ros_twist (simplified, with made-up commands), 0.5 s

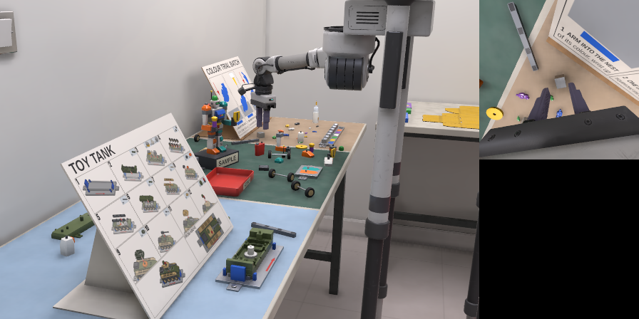R 626 -497 49, 1 0 -100, 75 -67 1, 37. Base. Camera 4 1473 520, 33 -90 -28, -94 -34 1

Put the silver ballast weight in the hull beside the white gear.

twist: {linear: {x: 0.002, y: -0.008, z: -0.035}, angular: {x: 0.00, y: 0.00, z: 0.00}}
gripper: {position: 0.037}
cmd_vel: {linear: {x: 0.000, y: 0.000}, angular: {z: 0.000}}
